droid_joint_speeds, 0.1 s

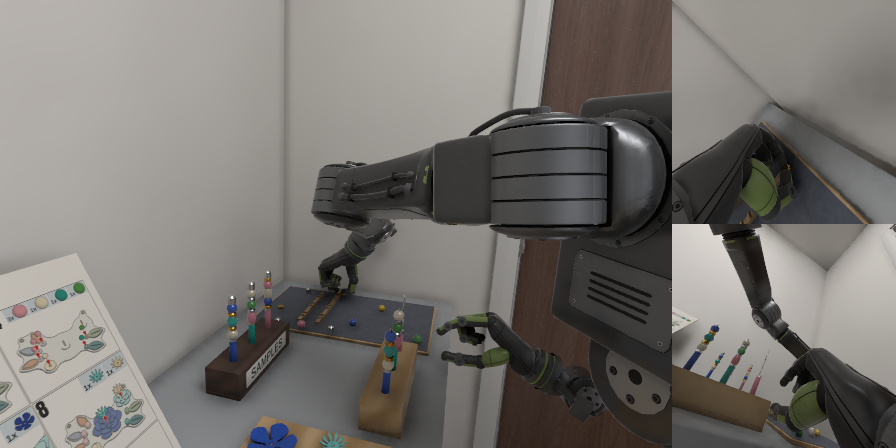R joints 9 21 -67 97 29 31 -3, 316 137 60, 41 87 -26, 27 16 95, 15, tips 15 26 125, 15 68 125, 7 43 74, -10 40 66, -22 39 60. L joints 79 22 -104 55 53 -64 89, 667 243 12, -1 0 -100, -77 -64 0, 1, tips 18 -34 106, 19 -57 108, 6 -43 71, -10 -40 63, -21 -39 57. Torso joints 473. Base. Camera -271 478 404, 95 -23 -21, -22 -97 3

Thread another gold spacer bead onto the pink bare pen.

[0.00, 0.00, 0.00, 0.00, 0.00, 0.00, 0.00, 0.85, 0.000, 0.000, 0.000, 0.000, 0.000, 0.000, 0.000, 0.000, 0.000, 0.000, 0.000, 0.000, 0.000, 0.000, 0.000, 0.10, 0.09, 0.05, 0.16, 0.02, -0.12, -0.03, 0.99, 0.000, 0.000, 0.000, 0.000, 0.000, 0.000, 0.000, 0.000, 0.000, 0.000, 0.000, 0.000, -0.005, 0.010, -0.008, 0.000, 0.000, 0.000, 0.00]
